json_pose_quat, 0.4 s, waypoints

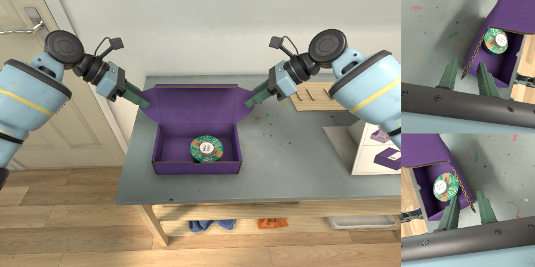R 620 -140 158, 6 68 -73, 96 -25 -15, 30. L 619 162 155, 7 -68 -73, -95 -27 16, 33. Base. Head 0 50. Camera 184 0 525, 64 0 -76, 0 -100 0
{"right": {"position": [0.620, -0.140, 0.158], "rotation": [0.277, -0.753, -0.545, -0.242], "gripper": 0.030}, "left": {"position": [0.619, 0.162, 0.155], "rotation": [0.276, 0.758, -0.539, 0.242], "gripper": 0.033}, "base": [0.000, 0.000, 0.000], "head": [0.001, 0.870]}

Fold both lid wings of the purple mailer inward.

{"right": {"position": [0.617, -0.139, 0.158], "rotation": [0.273, -0.760, -0.535, -0.247], "gripper": 0.023}, "left": {"position": [0.616, 0.161, 0.156], "rotation": [0.270, 0.764, -0.530, 0.249], "gripper": 0.026}}
